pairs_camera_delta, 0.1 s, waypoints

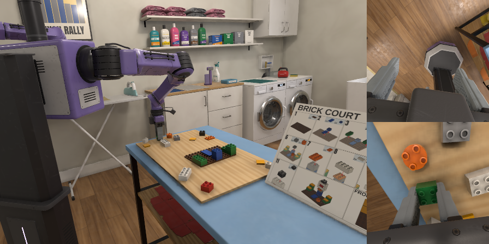R -132 79 1287, 6 96 27, 34 23 -91, 31. L -663 -259 1302, 6 96 27, 97 1 -25, 94. Camera 444, -6 -96 -27

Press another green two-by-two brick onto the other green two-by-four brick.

R: position x=+3 y=-21 z=-13 rotation rx=+0.1 ry=+0.0 rz=+0.0 grip=-30 | L: position x=+0 y=+0 z=+0 rotation rx=+0.0 ry=-0.2 rz=-0.1
